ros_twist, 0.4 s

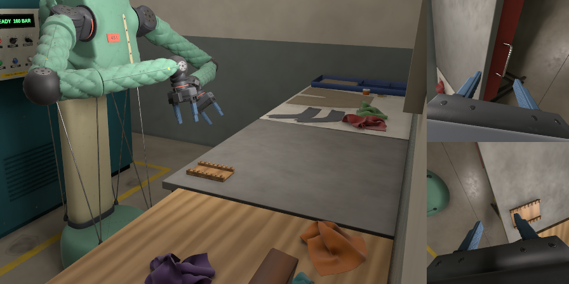R 642 -165 960, 25 0 -97, 97 0 25, 68. L 538 234 860, 66 3 -75, -75 -6 -66, 70. Base. Camera 1506 -1450 1393, -48 82 -32, 86 51 2

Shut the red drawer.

finished: true
